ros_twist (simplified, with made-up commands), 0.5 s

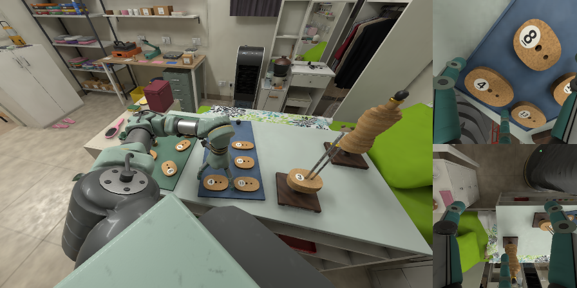R 465 -368 431, 0 0 -100, 0 100 0, 142, tips 0 -82 147, 71 41 147, -71 41 147. L 335 279 29, -2 -1 -100, 91 40 -2, 142, tips 0 112 126, 70 -40 146, -69 -40 147. Base. Head 43 45. Camera 84 56 547, 51 48 -71, 68 -73 0

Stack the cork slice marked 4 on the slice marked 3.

right_twist: {linear: {x: 0.000, y: 0.000, z: 0.000}, angular: {x: 0.00, y: 0.00, z: 0.00}}
right_gripper: {position: 0.142}
right_thumb: {thumb_x: 0.000, thumb_y: 0.000, thumb_z: 0.000}
right_index: {index_x: 0.000, index_y: 0.000, index_z: 0.000}
right_middle: {middle_x: 0.000, middle_y: 0.000, middle_z: 0.000}
left_twist: {linear: {x: 0.001, y: -0.001, z: -0.002}, angular: {x: 0.00, y: 0.00, z: 0.00}}
left_gripper: {position: 0.142}
left_thumb: {thumb_x: 0.000, thumb_y: 0.000, thumb_z: 0.000}
left_index: {index_x: -0.020, index_y: 0.009, index_z: 0.005}
left_middle: {middle_x: 0.013, middle_y: 0.008, middle_z: 0.002}
cmd_vel: {linear: {x: 0.000, y: 0.000}, angular: {z: 0.000}}
head: {pan: 0.00, tilt: 0.00}
